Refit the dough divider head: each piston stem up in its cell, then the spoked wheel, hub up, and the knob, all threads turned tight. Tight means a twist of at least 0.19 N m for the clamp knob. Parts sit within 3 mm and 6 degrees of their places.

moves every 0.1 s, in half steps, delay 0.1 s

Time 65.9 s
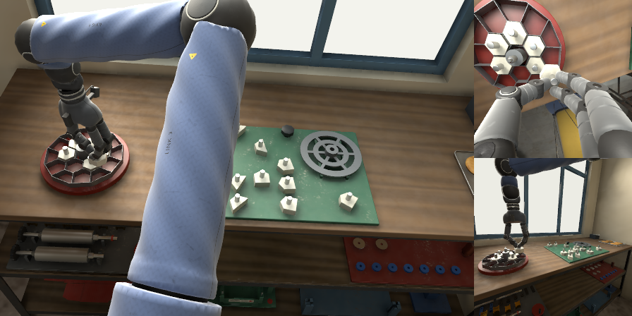C548 R415710447511599495591488461001t500485676i515513678m485505676e491585401

R420530512e427534517
R458536506
R487532500
R499516497
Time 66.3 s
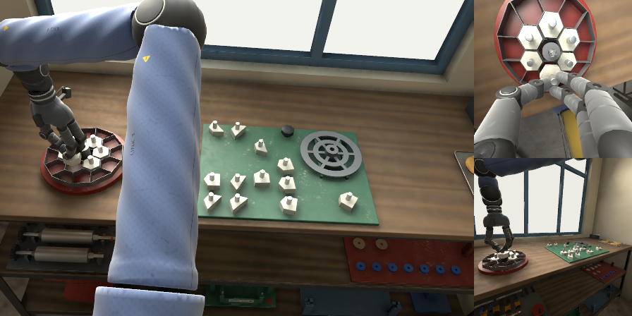C548 R401717450512599495591487461001t500485676i515513678m485504676e481591404

R501502498
hold
hold
R498500499500498500500
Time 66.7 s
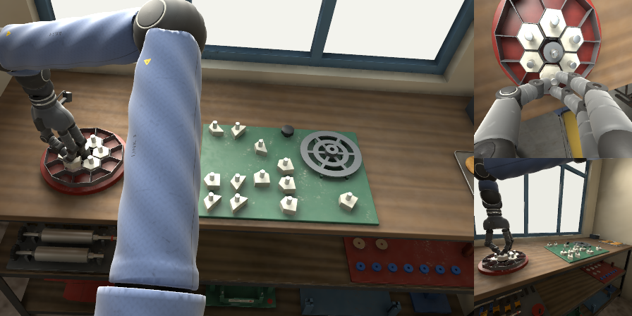C548 R401718450511599496591488461001t500485676i515513678m485504676e481591404

R498502499497498495500
R496506499498498493500
R494508498
R498508499
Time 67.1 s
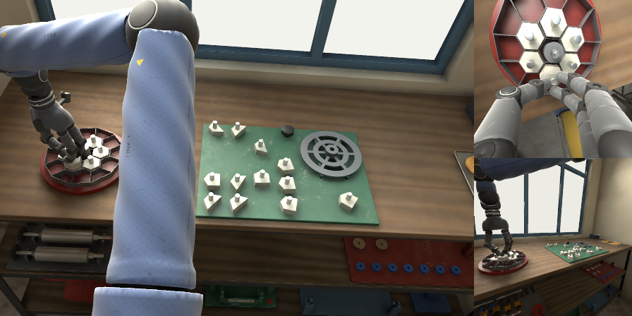C548 R401720450514599495592485463001t500485676i515513678m485504676e478592404

R501508498t500505499i500490496
R501510498
R499510497
R498510499
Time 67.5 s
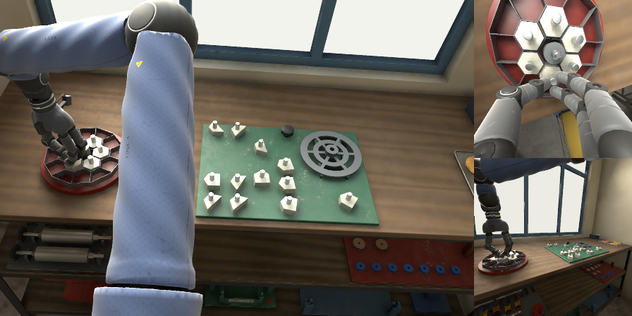C548 R401722450514599495592485463001t500485677i515513678m485504676e478593405

R498510499
R499510497
R499508497
R499504497
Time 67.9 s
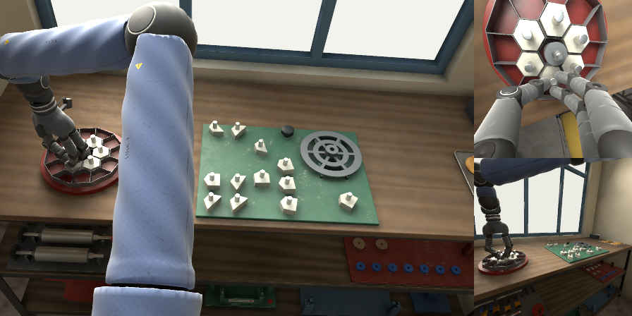C548 R401725450514599495592485463001t500485677i515513678m485504676e477595405

hold
R498498499
hold
hold
hold
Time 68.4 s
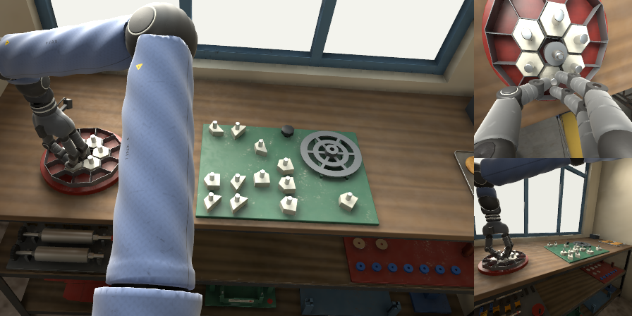C548 R401725450514599495592485463001t500485677i515513678m485504676e477595405

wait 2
Rt500503499i500495498
Rt500501500i500499500
Rt500499500i500501500m500502500
Rt500497500i500502500m500503500
Rt500496499i500503499m500505500
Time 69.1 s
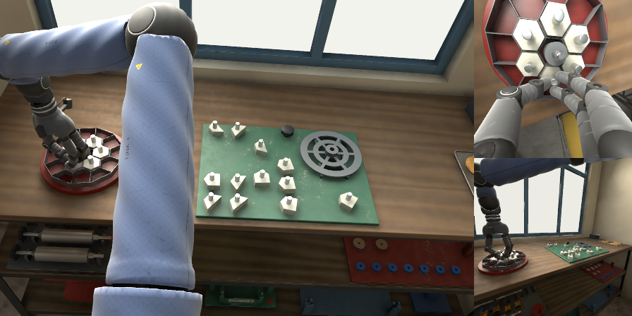C548 R401725450514599495592485463004t500484677i515515679m485506676e477595405

Rt500492500i500507500m500511501
Rt500490500i500510500m500516502
Rt500493500i500508500m500514502
Rt500495500m500510501
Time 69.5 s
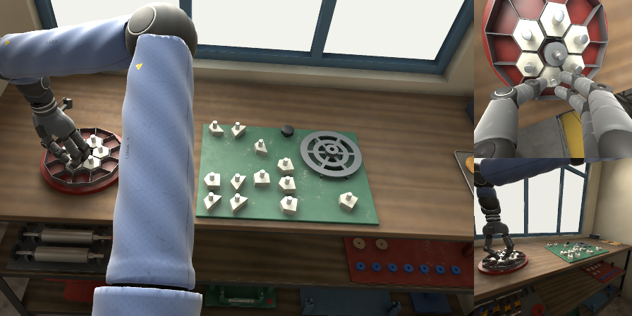C548 R401725450514599495592485463024t500475677i515523678m485520677e477595405

hold
R499486497
R501460498t500501500
R525446493t500501500e516454484
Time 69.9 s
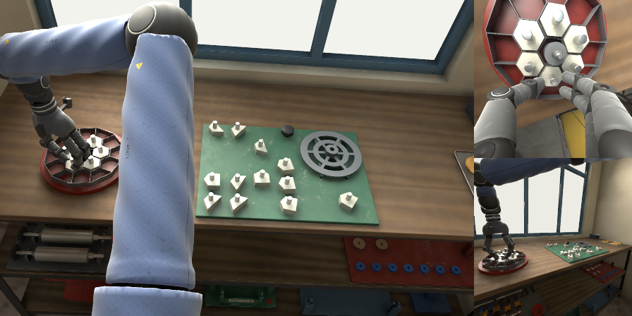C548 R401721450514599495592485463029t500473677i515525678m485524678e478593405

R570452485e559450481
R610466478500498500500e600462482
R629482476e619478482
R636492476497498501500e621484478
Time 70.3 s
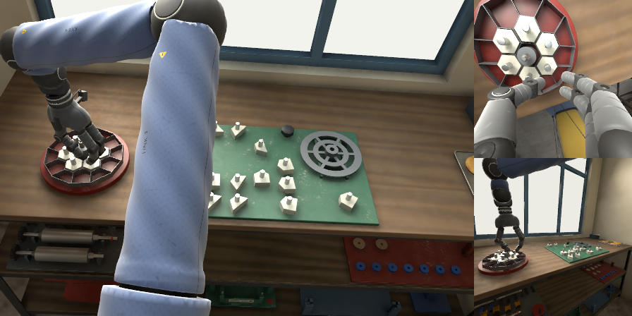C548 R421714446514599496592486463028t500474676i515525678m485524678e496583400

R634496476497498501500
R632496475
R632498475500498500500
R632498475e608492459
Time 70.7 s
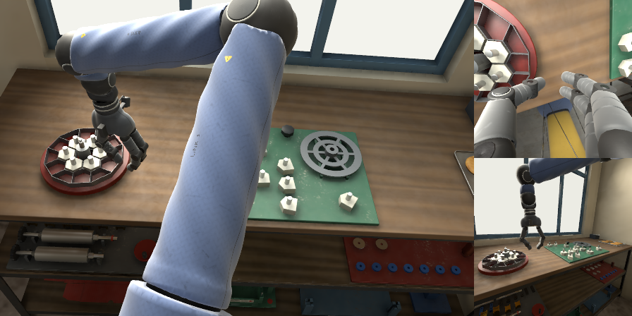C548 R449714441512599495593487465028t500474676i515525678m485524678e522581393

R632496475500496500500e603490453
R630496474e602496451
R632498475e603502447
R631496477500498500500e599502441
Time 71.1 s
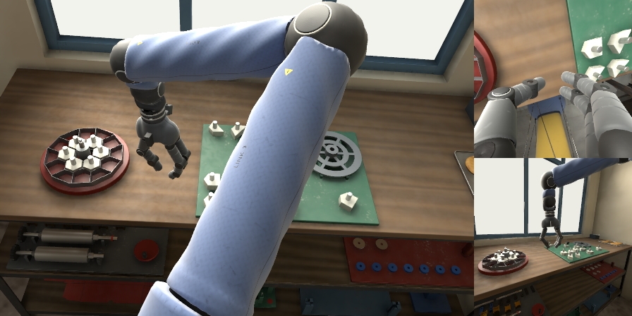C548 R477714437512599496593487467028t500474676i515525678m485524678e545579381

R631496477e595504438
R630496474500496500500e592506435
R632498475e588510434
R632498475e585512431
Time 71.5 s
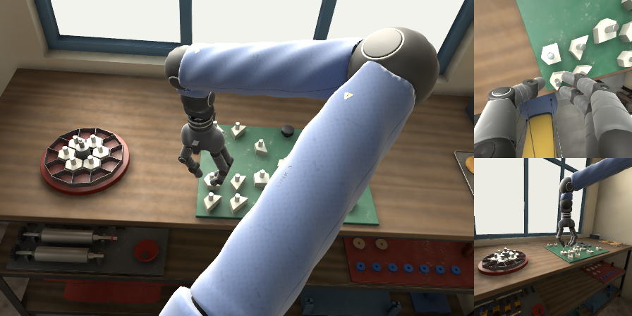C548 R506714432511599496594488469028t500474676i515525678m485524678e566579366

R631496477500498500500e579514429
R629496476e576516428
R631498477501498498500e572518426
R625502477501498498500e573534431
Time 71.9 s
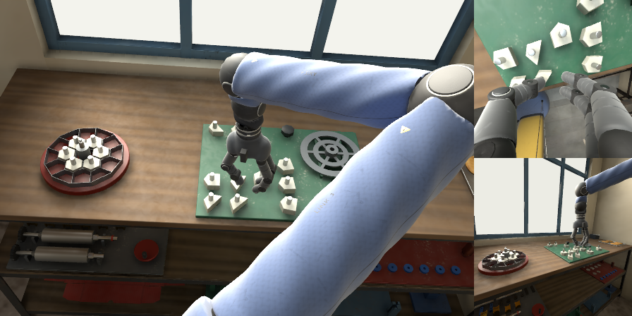C548 R534714427510599496595489470028t500474676i515525678m485524678e583582350

R614504478501498498500e564538439
R592510483
R561518488e531534474
R532518493e522536490
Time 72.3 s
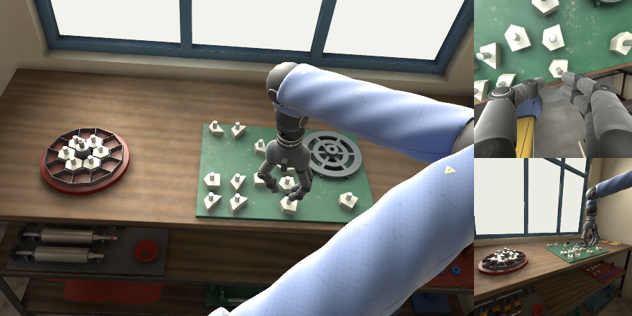C548 R554717423510599497595489471028t500474676i515525678m485524678e594589339

R511510497
hold
R496494499500498500500
hold
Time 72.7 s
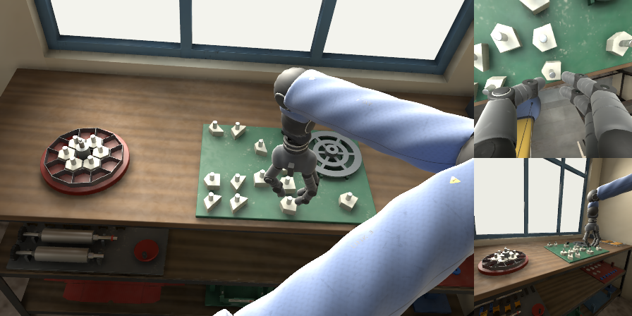C548 R556718423511599496595489471028t500474676i515525678m485524678e595591338

R499496497500500500500
hold
R498498499t500503500i500497500m500498500
R498508499t500505500i500495500m500496500
R500522500
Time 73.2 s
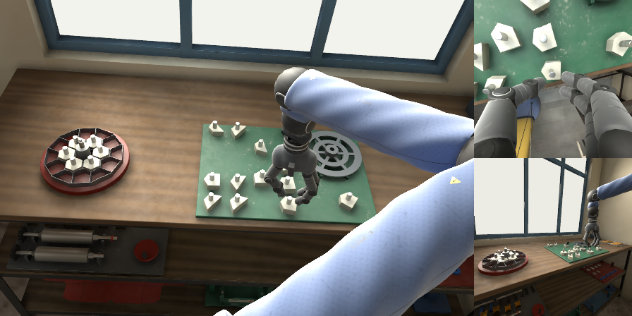C548 R556719423511599496595489471024t500476676i515523678m485523678e595592339

R500530500t500505500i500495500m500496500
R498530499t500505500i500495500m500496500
R499520497i500495500m500496500
R499510497t500505500i500495500m500496500e508522502
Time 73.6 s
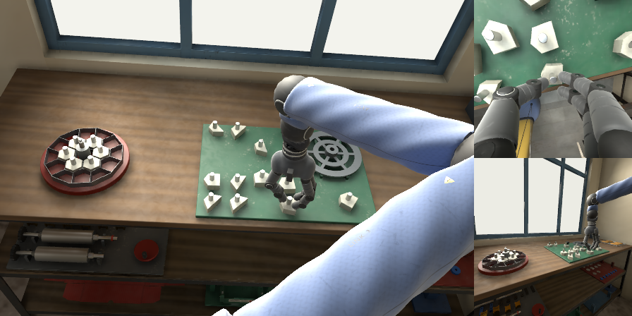C548 R556726424511599496595489471013t500482676i515517678m485518678e596595340

Rt500505500i500495500m500496500e508520501
Rt500499500i500495500m500496500
Rt500498500i500499500m500496501
Rm500496501
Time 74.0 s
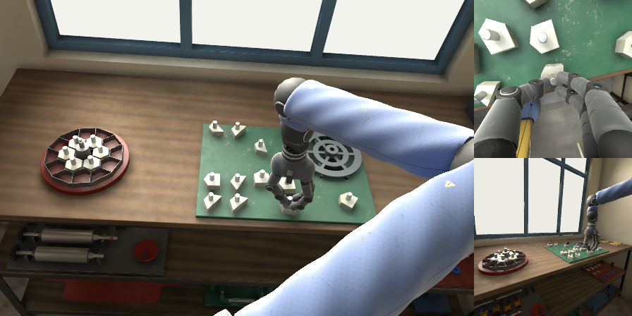C548 R556726423511599496595489471009t500483677i515514679m485514678e596597340

Ri500501499m500495500
Rm500494500
Rt500502499i500497499m500498499
Rt500505499i500495499m500498499
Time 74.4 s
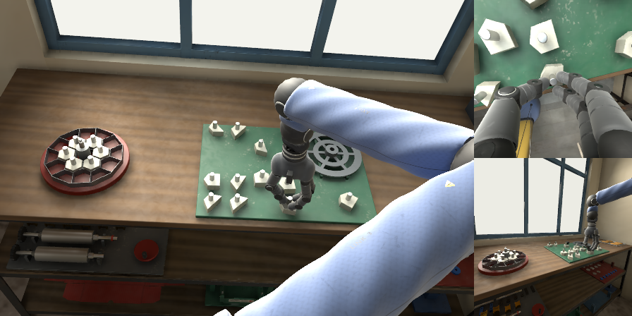C548 R556726423511599496595489471007t500482677i515515678m485509678e596597340

Rt500505498
Rt500503499
R498476499t500503499i500496499
R494452500
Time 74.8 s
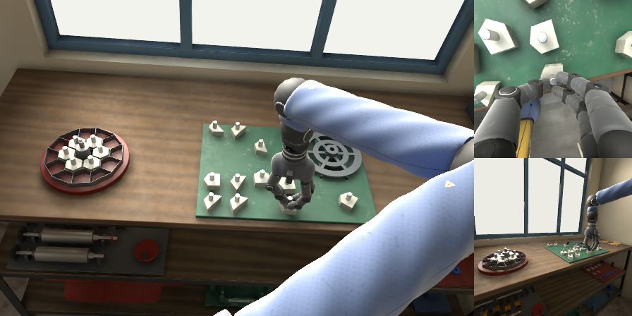C548 R556725423511599496595489471004t500484676i515514678m485508677e597596340

R465434504501502498500i500495498
R432430510501504498500m500499499
R398444522500506500500t500504498i500494498m500498499e449464553
R378468528498508499500t500505498e437470572
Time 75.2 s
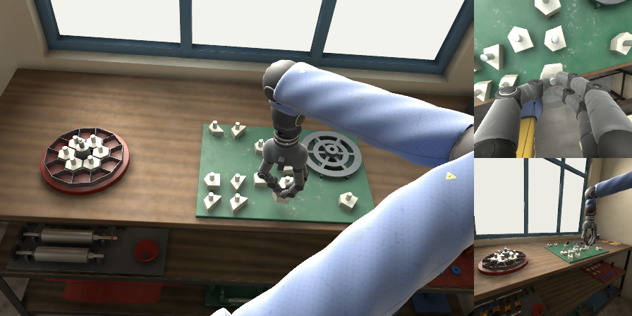C548 R544712426511599497594489469004t500484676i515513678m485507677e591589344

R369488529498508499500t500506498i500493498m500498499e429482584
R367494529500508500500t500506498m500498499e428490582
R366496526500508500500t500506498i500492497e426494579
R366496524499508502500m500498500e422498578
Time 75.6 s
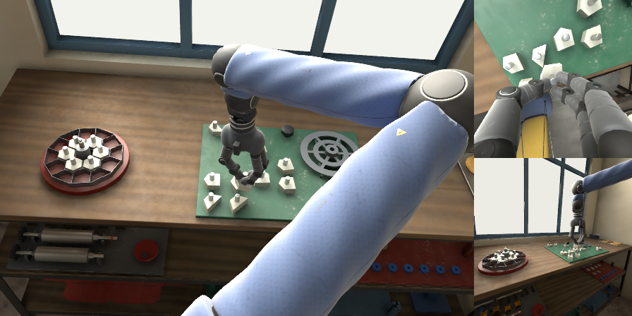C548 R517711432512599496592487463002t500485676i515513678m485506676e575585362

R366496526499508502500t500506498e419500577
R367498529501508503500e415504574
R367498529502508501500e412506571
R367498529500508500500e407506567
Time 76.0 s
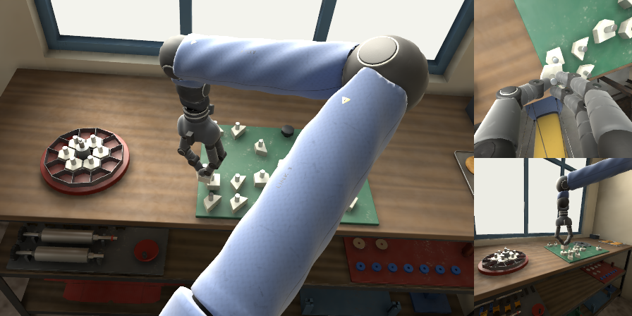C548 R489711439511599495590488458001t500485676i515513678m485504676e556584377

R367496529499508502500e404508564
R367498527499508502500e403512559
R367496527502508501500e400512556
R367498527502508501500e397516553
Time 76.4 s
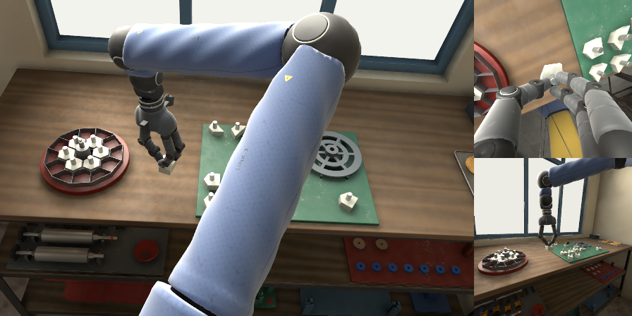C548 R461711445511599494587487453001t500486676i515513678m485504676e534585390

R367498529502508501500e392518549
R367502527502508501500e387518544
R379508524502506501500i500491497e388508534
R395512521502506501500e401510527
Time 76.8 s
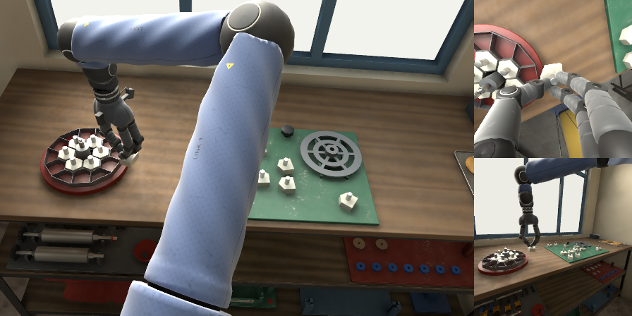C548 R434713451511599493584488448001t500486676i515513678m485504676e510587399

R431522513
R465532505
R491524501
R498508499
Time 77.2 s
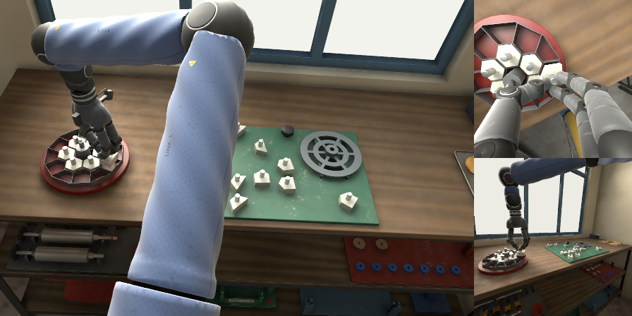C548 R425718453511599493584488446001t500485676i515513679m485504676e501591402

hold
hold
hold
hold
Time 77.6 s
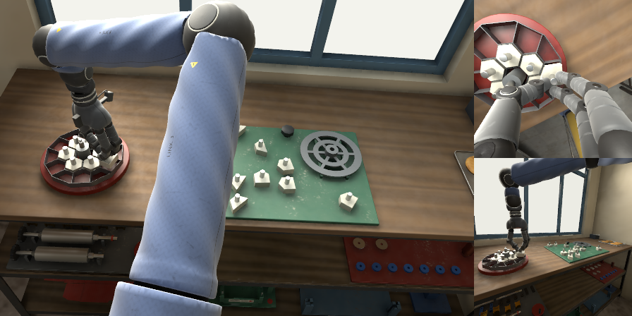C548 R424718453510599494584488447001t500485676i515513679m485504676e501591403

R500500500499502497500
R500502500497502495500
R498506499
R496508499
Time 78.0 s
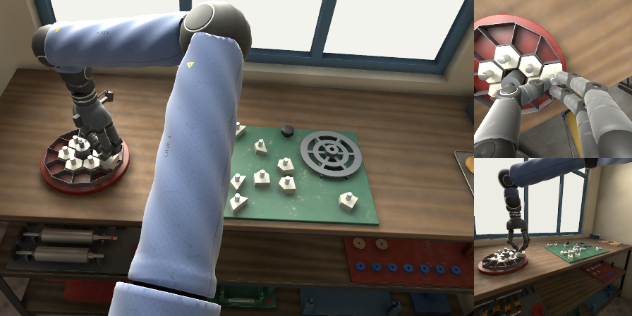C548 R425719453512599493583486446001t500485676i515513679m485504676e499592403

R499510497
R499510497
R499510497
R497510497i500490496
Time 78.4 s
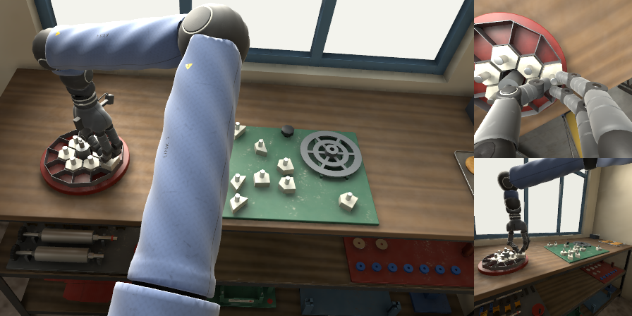C548 R425722453512599493583486446001t500485676i515513679m485504676e499593404

R499510497
R498508499
R498506499
R498506499
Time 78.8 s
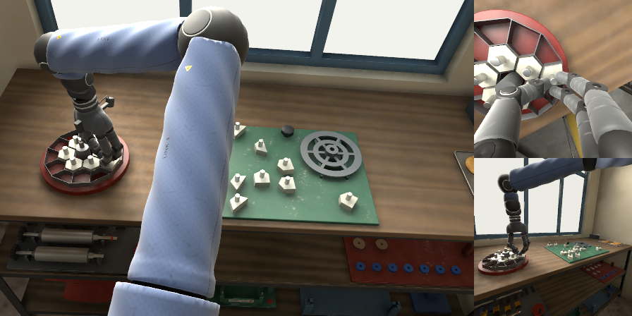C548 R425724453512599493583486446001t500485676i515513678m485504676e499595404

hold
R499498497
hold
hold
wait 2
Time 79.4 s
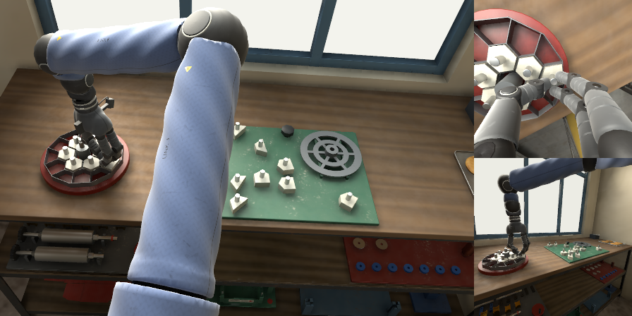C548 R425724453512599493583486446001t500485676i515513678m485504676e499595404

hold
Rt500505498
R498496499t500503499i500496498
Rt500499500i500501500
R499494497t500498500i500502500m500502500
R499490497t500497500i500503500m500504500
R501468498t500496500i500503500m500505500
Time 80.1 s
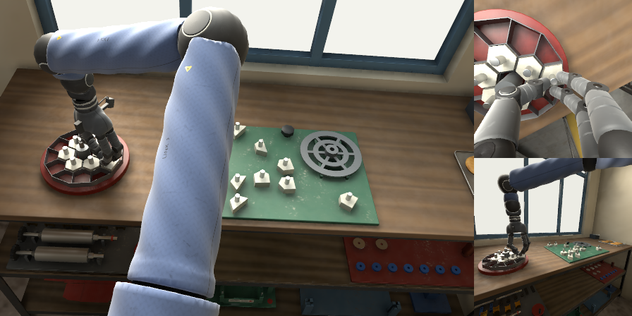C548 R425724453512599493583486446005t500483676i515515679m485505676e499595404

R510450495t500491500i500508500m500514501e502462486
R548450482500498500500t500490500i500509500m500516502e540452475
R590464468500494500500t500494500m500514502e581462469
R622480461499492502500m500509501e612476465
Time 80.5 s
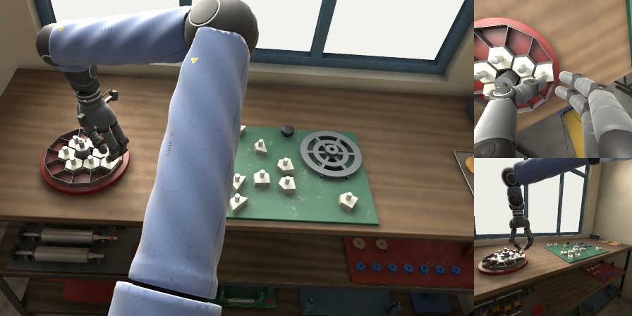C548 R435715450512599493584486448026t500474677i515523678m485520678e508586399

R627488457499492502500
R627496457497490501500
R625496458498490499500
R625498458500490500500e607492448
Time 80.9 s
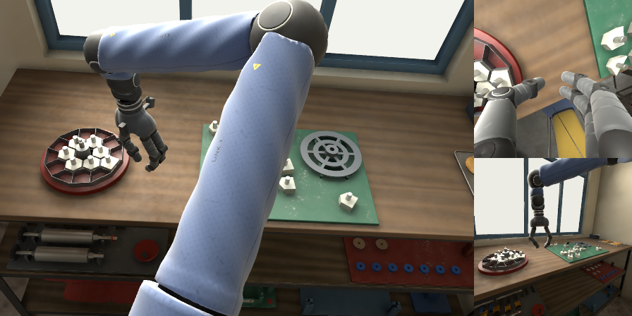C548 R462714442511599494588487454029t500474677i515525679m485524678e533582389

R625496456500490500500e605490441
R627496457500490500500e604496437
R627498457500490500500e603504434
R627498459498490499500e598504431
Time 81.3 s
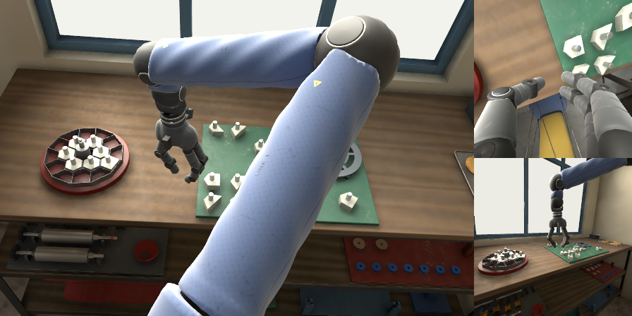C548 R489714433511599496591488460029t500474677i515525679m485524678e556580375

R622500459498492499500e592506429
R611502462500492500500e583510432
R597508466500494500500e572514439
R569514476501496498500
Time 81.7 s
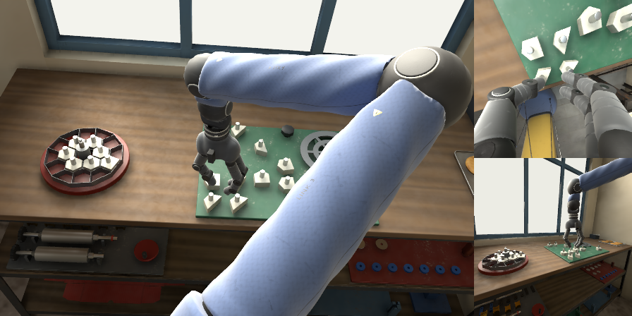C548 R513715425510599496593489466029t500474677i515525679m485524678e574582360

R541520484499498497500
R517514493
hold
hold
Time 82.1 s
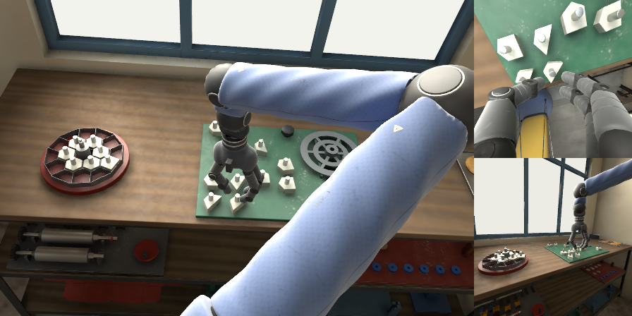C548 R519718423511599496594488467029t500474677i515525679m485524678e578584357

hold
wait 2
R496496499
hold
hold
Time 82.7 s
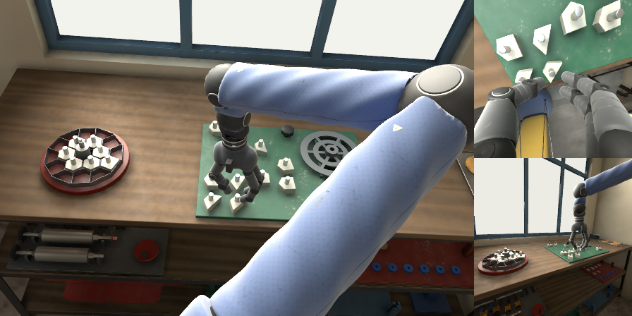C548 R519718423511599496593488466029t500474677i515525679m485524678e578584358

R499496497
hold
R499498497t500504500i500495499m500496500
R500510500502498501500t500505500i500494499
R501524503t500505500i500494500m500496500
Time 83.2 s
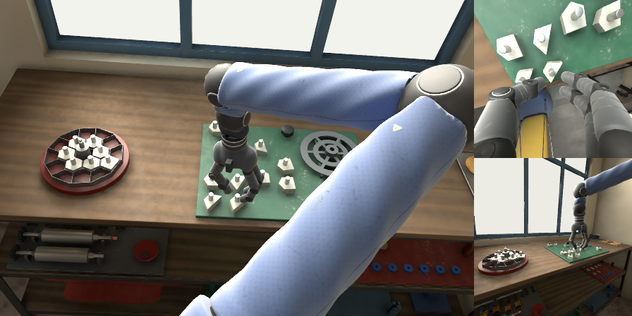C548 R519719423511599496594488467023t500476677i515522678m485522678e578584358

R501532503t500505500i500495500m500495500e513540511
R499528502t500505500i500496500e520554511
R498520499t500505500i500495500m500495500
R499510497t500505500i500495500m500495500
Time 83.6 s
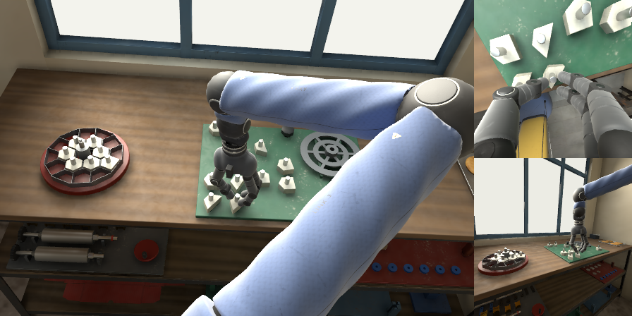C548 R519726424511599496594489467012t500482677i515517678m485517678e581592360

Rt500505500i500495500m500495500
Rt500499500i500495500m500495500
Ri500500499m500495500
R498498499i500500499m500495500
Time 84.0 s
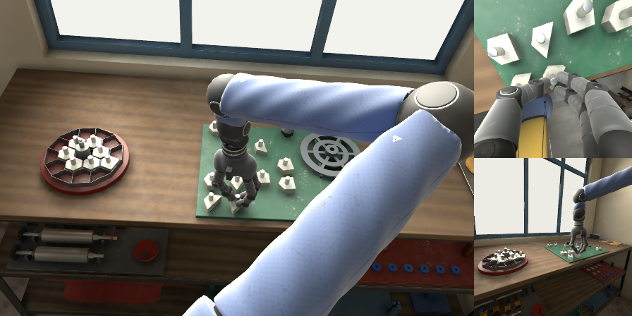C548 R519726424511599496594489467007t500483677i515513679m485512678e581592360

Rm500495500
Rt500503499i500497499m500500499
Rt500506498i500494499m500499499
Rt500509497i500492498m500497498
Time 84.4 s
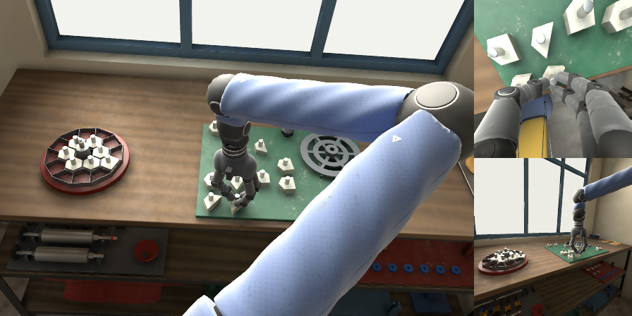C548 R519726424511599496594489467005t500483676i515513678m485509677e581592360

hold
R499494497
R499474497i500492497
R494452500
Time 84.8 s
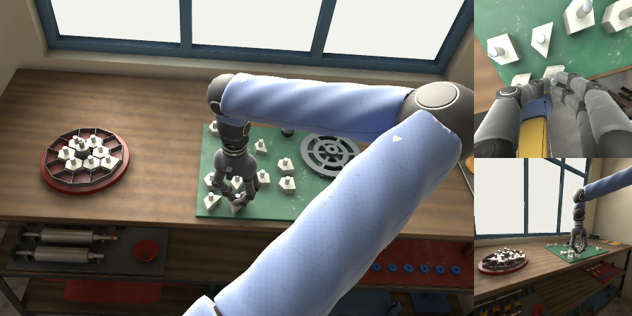C548 R519725424511599496594489467001t500485676i515513678m485506676e581592359

R469428505
R439422508500504500500e455446515
R403436515498506499500e430446541
R380462520498508499500e415466561
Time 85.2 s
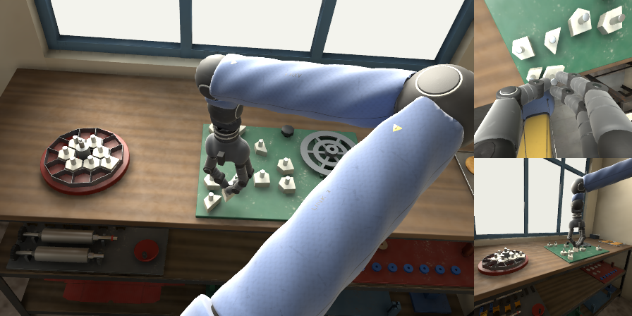C548 R508710426510599497593489465001t500485676i515513678m485505676e573582362

R371484524498508499500e412488573
R371492524500508500500e412498571
R369496521500508500500e410502570
R367498521500510500500e407506567
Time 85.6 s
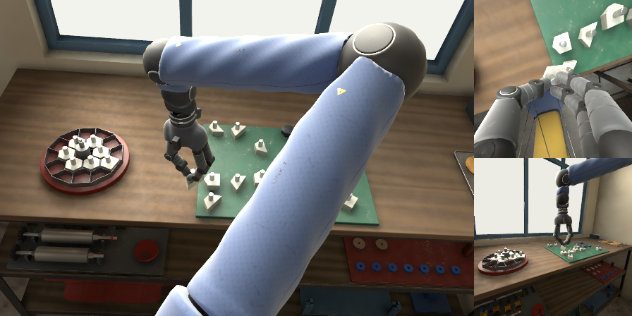C548 R481709431511599495591488460001t500485676i515513678m485505676e553579377

R367496521502510501500e405508562
R367498521502508501500e402510557
R367496522501508503500e399512554
R369498523499508502500e400516550
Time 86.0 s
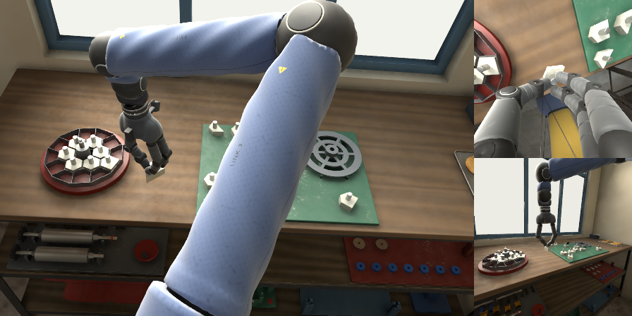C548 R453709436511599495588488454001t500485676i515513678m485505676e531580389

R369500523499508502500e395518546
R371504522502508501500
R383514517502508501500
R403524513
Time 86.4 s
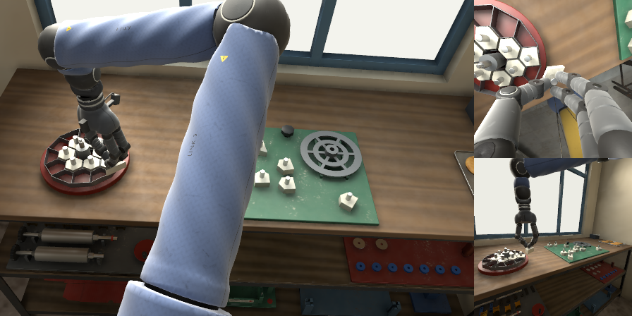C548 R427710441510599494585488448001t500485676i515513678m485505676e508584398

R441532508502504501500
R473536504
R494524500
hold
